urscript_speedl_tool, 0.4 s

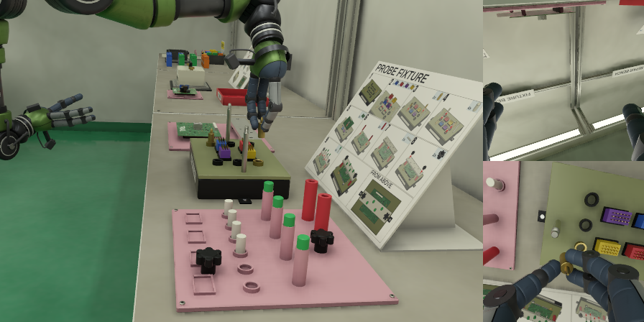R 54 186 912, -1 100 1, -41 -1 91, 4, tips 0 -11 145, 12 11 147, -12 10 146. L -413 246 1278, 86 -31 41, -47 -13 87, 126, tips 0 75 145, 12 -74 147, -12 -74 147. Base. Camera 325, 2 28 96, 100 -6 0

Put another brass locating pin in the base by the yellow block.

speedl(in_tool([-0.021, 0.047, 0.080, 0.00, 0.00, 0.00]), a=5) # right
rq_move(255) # right
set_thumb([0.000, 0.000, 0.000]) # right
set_index([0.000, 0.000, 0.000]) # right
set_middle([0.000, 0.000, 0.000]) # right
speedl(in_tool([0.000, 0.000, 0.000, 0.00, 0.00, 0.00]), a=5) # left
rq_move(0) # left
set_thumb([0.000, 0.000, 0.000]) # left
set_index([0.000, 0.000, 0.000]) # left
set_middle([0.000, 0.000, 0.000]) # left
set_base([0.000, 0.000, 0.000])
